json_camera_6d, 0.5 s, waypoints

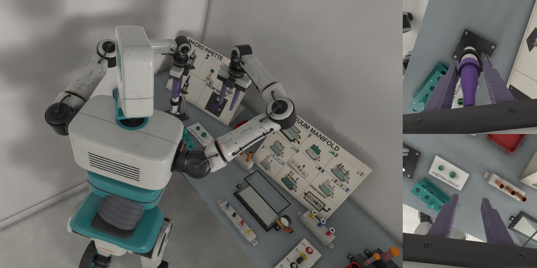R 107 -128 1343, -17 66 74, 85 48 -23, 42. L -119 -199 1488, -16 66 74, 28 -68 67, 46. Base. Camera 1154, 16 -66 -74
{"right": {"position": [0.107, -0.128, 1.343], "rotation": [0.504, -0.586, 0.634, 0.847, 0.477, -0.233], "gripper": 0.042}, "left": {"position": [-0.119, -0.199, 1.488], "rotation": [-0.945, -0.316, 0.079, 0.285, -0.684, 0.671], "gripper": 0.046}, "base": [0.000, 0.000, 0.000]}

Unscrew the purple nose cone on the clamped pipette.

{"right": {"position": [0.107, -0.128, 1.343], "rotation": [0.504, -0.586, 0.634, 0.848, 0.477, -0.234], "gripper": 0.042}, "left": {"position": [-0.120, -0.199, 1.489], "rotation": [-0.134, -0.755, 0.642, 0.978, 0.002, 0.207], "gripper": 0.046}, "base": [0.000, 0.000, 0.000]}
